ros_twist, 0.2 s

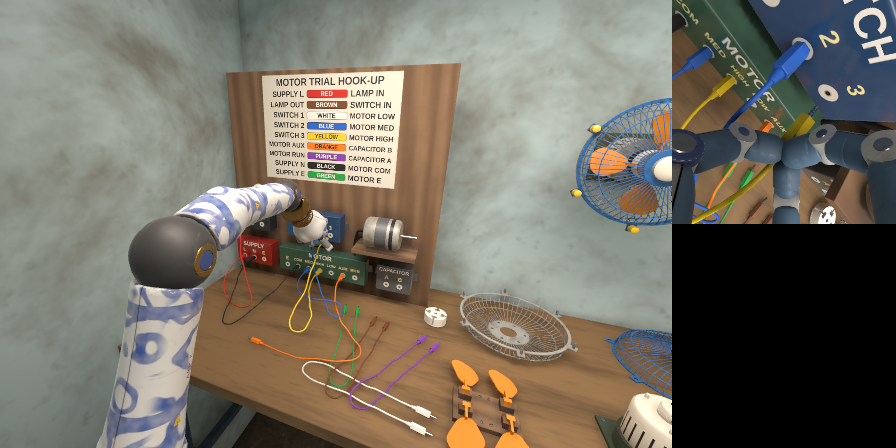R 676 28 206, 70 -5 -71, 29 -89 36, 1, tips 0 -9 133, 5 4 130, -8 7 133. Base. Camera -66 -306 547, 88 35 -33, 37 -93 2

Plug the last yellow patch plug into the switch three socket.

twist: {linear: {x: 0.014, y: 0.003, z: 0.006}, angular: {x: 0.01, y: 0.09, z: 0.00}}
gripper: {position: 0.000}
thumb: {thumb_x: 0.000, thumb_y: 0.000, thumb_z: 0.000}
index: {index_x: 0.000, index_y: 0.000, index_z: 0.000}
middle: {middle_x: 0.000, middle_y: 0.000, middle_z: 0.000}
cmd_vel: {linear: {x: 0.000, y: 0.000}, angular: {z: 0.00}}
